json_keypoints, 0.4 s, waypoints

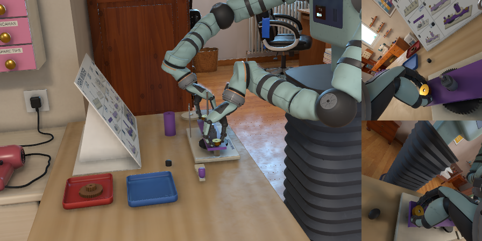R 429 -123 61, 0 0 -100, -81 59 0, 24, tips 13 21 105, 20 57 105, 5 58 105. L 439 93 60, 0 0 -100, -92 -40 0, 24, tips 13 -21 104, 20 -58 105, 6 -58 105. Base. Camera 667 1201 529, -11 -94 -34, -99 14 -6
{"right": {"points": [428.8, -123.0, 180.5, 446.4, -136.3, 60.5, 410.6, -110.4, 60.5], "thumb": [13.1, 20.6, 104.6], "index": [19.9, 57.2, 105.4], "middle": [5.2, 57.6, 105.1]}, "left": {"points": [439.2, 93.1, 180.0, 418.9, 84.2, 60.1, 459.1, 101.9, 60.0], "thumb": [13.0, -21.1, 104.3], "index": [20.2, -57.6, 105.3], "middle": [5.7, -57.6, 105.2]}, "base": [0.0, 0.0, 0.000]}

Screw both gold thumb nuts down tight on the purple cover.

{"right": {"points": [429.1, -123.0, 180.0, 437.6, -132.6, 60.0, 419.6, -113.9, 60.1], "thumb": [12.7, 27.2, 102.7], "index": [19.9, 52.9, 104.5], "middle": [5.2, 53.9, 104.3]}, "left": {"points": [439.1, 93.2, 180.1, 425.7, 90.2, 60.1, 451.8, 96.5, 60.1], "thumb": [13.2, -28.3, 103.6], "index": [19.3, -54.0, 105.4], "middle": [5.8, -54.2, 104.5]}, "base": [0.1, 0.0, 0.000]}
